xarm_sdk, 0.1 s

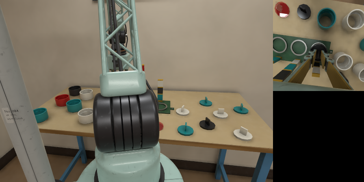R 627 42 865, -1 0 -100, 22 97 0, 22. Base. Camera -327 -16 1289, 92 -3 -39, -5 -100 -3
arm.set_servo_cartesian([627.1, 42.1, 864.6, -180.0, -0.5, 167.1])
arm.set_gripper_position(106)
base.move(0.0, 0.0, 0.0)

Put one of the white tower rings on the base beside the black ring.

arm.set_servo_cartesian([626.3, 43.3, 891.6, -180.0, -0.3, 167.1])
base.move(0.0, -0.1, 0.0)
